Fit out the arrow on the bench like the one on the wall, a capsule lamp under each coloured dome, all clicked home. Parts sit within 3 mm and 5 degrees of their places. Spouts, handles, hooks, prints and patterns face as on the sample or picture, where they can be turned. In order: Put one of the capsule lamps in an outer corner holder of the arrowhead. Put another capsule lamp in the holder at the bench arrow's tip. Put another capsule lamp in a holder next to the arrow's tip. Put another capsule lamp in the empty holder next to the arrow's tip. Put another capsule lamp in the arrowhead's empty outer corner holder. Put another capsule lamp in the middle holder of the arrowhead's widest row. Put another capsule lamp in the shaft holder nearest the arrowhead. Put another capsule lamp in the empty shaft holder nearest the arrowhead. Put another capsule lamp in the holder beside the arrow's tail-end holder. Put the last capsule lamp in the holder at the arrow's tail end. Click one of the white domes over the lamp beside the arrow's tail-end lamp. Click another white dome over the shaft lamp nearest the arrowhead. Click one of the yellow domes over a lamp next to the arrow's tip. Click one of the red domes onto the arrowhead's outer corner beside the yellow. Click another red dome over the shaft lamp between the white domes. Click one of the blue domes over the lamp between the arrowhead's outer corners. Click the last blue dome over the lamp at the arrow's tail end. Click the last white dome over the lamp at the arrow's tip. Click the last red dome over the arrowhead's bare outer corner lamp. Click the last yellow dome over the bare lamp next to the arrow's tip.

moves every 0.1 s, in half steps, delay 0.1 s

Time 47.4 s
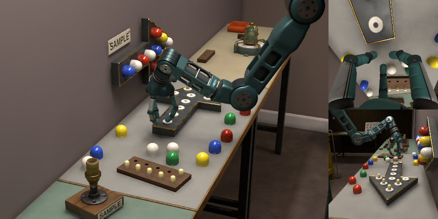C523 R494697682500600501545501411033t500475652i522513652m479512652e562666665

R452508401500492500500
R452508401499494501500
R452508401497494500500
R455510401497494500500
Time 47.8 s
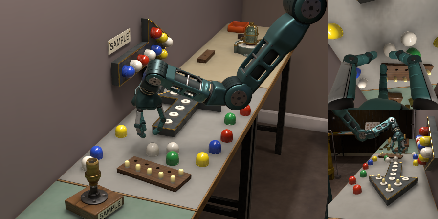C523 R482699658500600501550501413033t500475652i522513652m479512652e552659653

R455510404499492501500
R459512411
R465512424500496500500
R474512443500496500500
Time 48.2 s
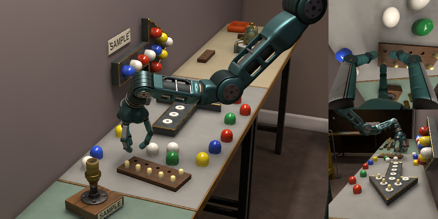C523 R473702638500600500554500416033t500475652i522513652m479512652e543648643

R482512462499496501500
R491510481
R496506496
hold
